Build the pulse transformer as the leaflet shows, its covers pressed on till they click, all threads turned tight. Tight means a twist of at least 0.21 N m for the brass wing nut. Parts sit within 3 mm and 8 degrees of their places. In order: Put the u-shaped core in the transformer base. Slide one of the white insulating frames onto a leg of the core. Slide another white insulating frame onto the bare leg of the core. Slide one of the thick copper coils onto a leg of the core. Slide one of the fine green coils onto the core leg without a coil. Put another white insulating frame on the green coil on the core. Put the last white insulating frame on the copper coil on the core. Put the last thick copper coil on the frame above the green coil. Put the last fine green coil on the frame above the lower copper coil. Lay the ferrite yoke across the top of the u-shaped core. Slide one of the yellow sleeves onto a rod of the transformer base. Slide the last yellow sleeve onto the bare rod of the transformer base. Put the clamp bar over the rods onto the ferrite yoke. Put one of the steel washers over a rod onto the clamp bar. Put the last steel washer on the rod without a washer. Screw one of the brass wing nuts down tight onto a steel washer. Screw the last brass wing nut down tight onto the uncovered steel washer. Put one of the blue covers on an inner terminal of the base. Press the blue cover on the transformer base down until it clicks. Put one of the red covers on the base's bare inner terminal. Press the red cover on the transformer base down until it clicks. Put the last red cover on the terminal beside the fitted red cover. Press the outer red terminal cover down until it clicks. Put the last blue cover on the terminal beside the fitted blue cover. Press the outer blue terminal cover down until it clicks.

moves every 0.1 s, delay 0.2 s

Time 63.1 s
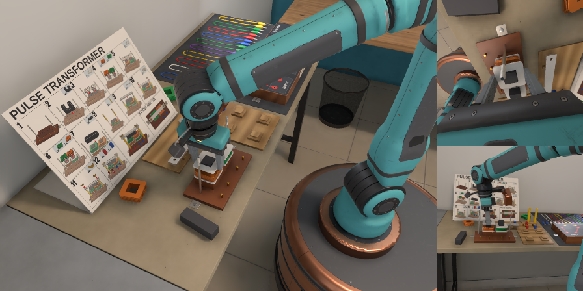C545 R493666398506599513409500542057

R501507500
R501507500
R501507501
R501505501
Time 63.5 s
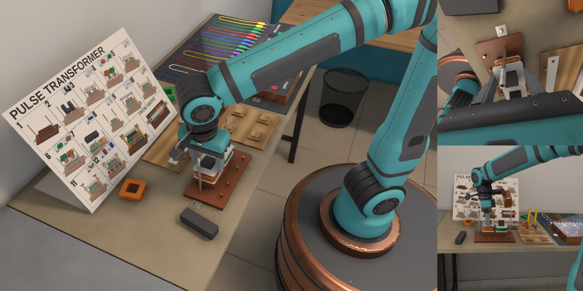C545 R493668398506599513409500542057

hold
hold
R500500500500500500512
R500498500
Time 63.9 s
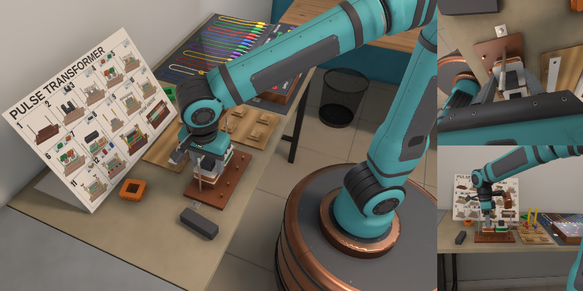C545 R493670398506599513409500542057

R500493500
R501486500
R498475501
R494467502499498501500
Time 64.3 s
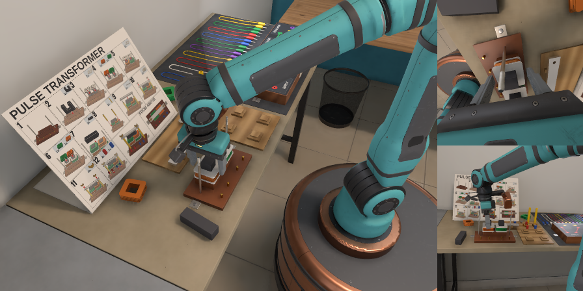C545 R493669398506599513409500542069

R483463503498496501500
R472466505496494502500
R457476504495492502500
R448488502495491502500
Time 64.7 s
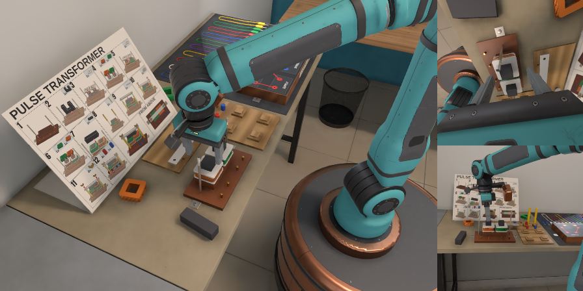C545 R488658399505599511408500538069

R442500497495491502500
R440509492496492502500
R441517487496493502500
R442522484496493502500
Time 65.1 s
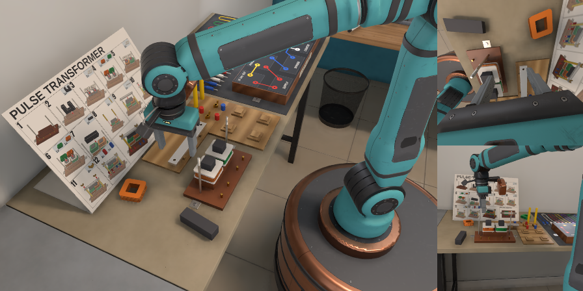C545 R473655398502600506405500530069

R447527483496494501500
R452530484497495501500
R464534488497496501500
R475535492
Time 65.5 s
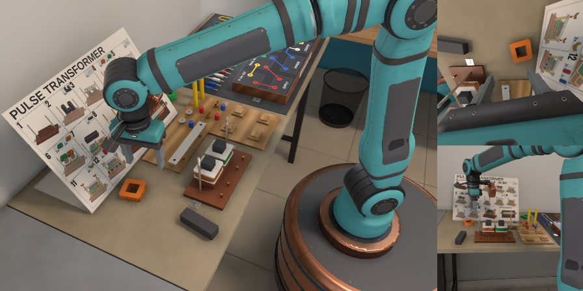C545 R454663393501600502403501522069

R487530496
R494522498
R499513499
hold
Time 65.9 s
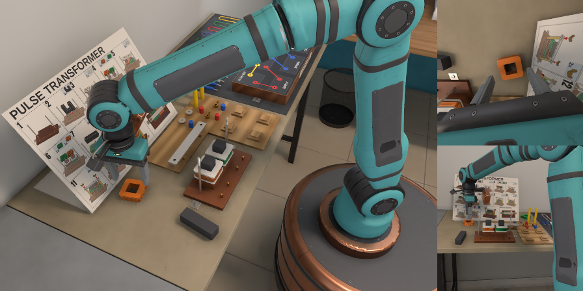C545 R445674390501600500402501520069

hold
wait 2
R501502500
R501506500
R501512500
